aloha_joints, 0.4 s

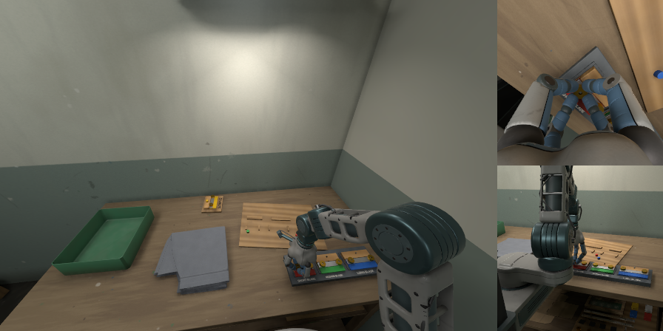R joints 91 -103 19 124 0 37 98, 372 -95 56, 0 0 -100, 8 -100 0, 17, tips 0 -17 156, 18 0 157, 0 19 157, -18 0 156. Torso joints 574. Base. Camera 29 153 769, 85 -10 -52, -12 -99 0
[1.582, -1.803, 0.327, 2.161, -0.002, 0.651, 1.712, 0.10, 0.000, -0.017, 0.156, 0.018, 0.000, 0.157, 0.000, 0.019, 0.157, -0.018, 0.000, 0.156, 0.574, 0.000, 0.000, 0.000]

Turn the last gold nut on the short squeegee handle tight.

[1.630, -1.842, 0.348, 2.126, -0.002, 0.664, 2.049, 0.01, 0.000, 0.001, 0.146, -0.011, 0.000, 0.139, 0.000, -0.011, 0.137, 0.010, 0.000, 0.139, 0.574, 0.000, 0.000, 0.000]
